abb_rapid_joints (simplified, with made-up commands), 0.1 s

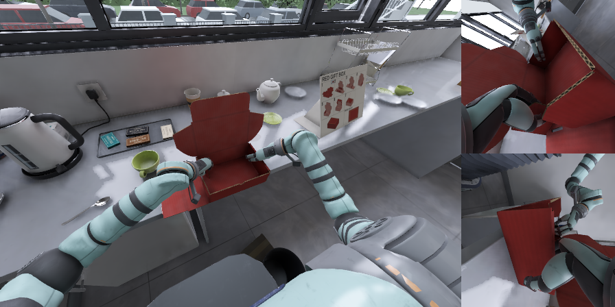R joints 8 37 14 110 104 -91 -68, 461 -326 894, 63 3 -78, 1 100 4, 27, tips 12 19 105, 17 59 106, 4 59 105. L joints 53 15 -54 99 44 -72 30, 469 -112 892, 34 -6 -94, -41 89 -21, 1, tips 14 -36 103, 18 -49 104, 5 -50 104. Torso joints 255. Base. Head -25 42. Camera 127 -37 1380, 59 -31 -74, -42 -91 5
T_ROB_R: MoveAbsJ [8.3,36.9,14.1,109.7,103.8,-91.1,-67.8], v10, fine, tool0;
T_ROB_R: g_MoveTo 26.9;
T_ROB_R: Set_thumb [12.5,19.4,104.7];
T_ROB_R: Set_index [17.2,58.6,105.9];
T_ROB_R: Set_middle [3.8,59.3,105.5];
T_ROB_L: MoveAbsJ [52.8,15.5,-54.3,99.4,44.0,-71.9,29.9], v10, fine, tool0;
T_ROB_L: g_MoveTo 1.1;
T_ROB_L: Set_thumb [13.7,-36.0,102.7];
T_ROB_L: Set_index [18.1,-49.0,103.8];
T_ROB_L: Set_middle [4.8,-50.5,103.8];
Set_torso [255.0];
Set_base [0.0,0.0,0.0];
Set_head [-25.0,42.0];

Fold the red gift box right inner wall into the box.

T_ROB_R: MoveAbsJ [7.7,36.3,14.5,110.0,103.1,-90.5,-68.3], v30, fine, tool0;
T_ROB_R: g_MoveTo 18.1;
T_ROB_R: Set_thumb [12.5,24.5,104.7];
T_ROB_R: Set_index [17.2,52.1,105.9];
T_ROB_R: Set_middle [3.8,54.3,105.4];
T_ROB_L: MoveAbsJ [53.2,16.0,-54.6,99.1,45.4,-70.5,28.0], v20, fine, tool0;
T_ROB_L: g_MoveTo 0.0;
T_ROB_L: Set_thumb [13.6,-38.2,102.7];
T_ROB_L: Set_index [18.0,-48.7,103.7];
T_ROB_L: Set_middle [4.7,-48.9,103.1];
